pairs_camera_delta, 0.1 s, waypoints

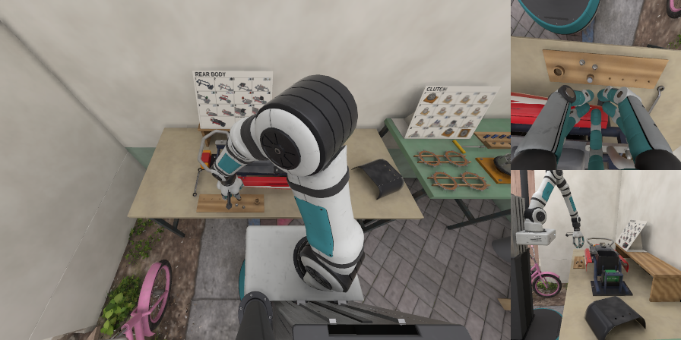R -109 103 811, 0 43 90, -64 -69 33, 22, tips 0 -19 147, 17 -6 147, 12 15 146, -11 16 147, -18 -6 146. Base. Head 0 57. Camera 906, 0 -54 -84

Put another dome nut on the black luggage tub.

position x=+4 y=+48 z=+56 rotation rx=-0.7 ry=-1.8 rz=-2.8 grip=-1 thumb thumb_x=+0 thumb_y=+1 thumb_z=+0 index index_x=+0 index_y=+0 index_z=+0 middle middle_x=+0 middle_y=+0 middle_z=+0 ring ring_x=+0 ring_y=+0 ring_z=+0 little little_x=+1 little_y=+0 little_z=+0 | base forward=+0 left=+0 turn_left=+0.0 | head pan=-0.4 tilt=+0.3
